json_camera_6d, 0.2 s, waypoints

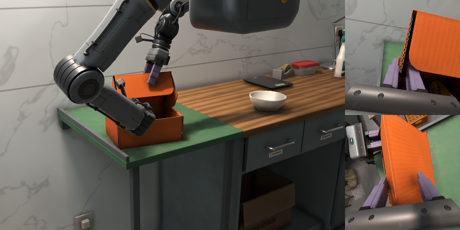R -91 -128 1521, -35 94 2, -39 -16 91, 63. L -202 -40 1470, -40 -14 91, 92 -13 38, 20. Base. Camera 587, 1 -95 -32
{"right": {"position": [-0.091, -0.128, 1.521], "rotation": [-0.852, -0.306, -0.424, -0.392, -0.162, 0.905], "gripper": 0.063}, "left": {"position": [-0.202, -0.040, 1.470], "rotation": [-0.062, -0.982, -0.179, 0.916, -0.127, 0.381], "gripper": 0.020}, "base": [0.000, 0.000, 0.000]}

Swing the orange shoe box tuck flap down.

{"right": {"position": [-0.090, -0.127, 1.523], "rotation": [-0.853, -0.305, -0.424, -0.390, -0.169, 0.905], "gripper": 0.063}, "left": {"position": [-0.202, -0.040, 1.470], "rotation": [-0.059, -0.982, -0.179, 0.916, -0.124, 0.381], "gripper": 0.026}, "base": [0.000, 0.001, -0.001]}
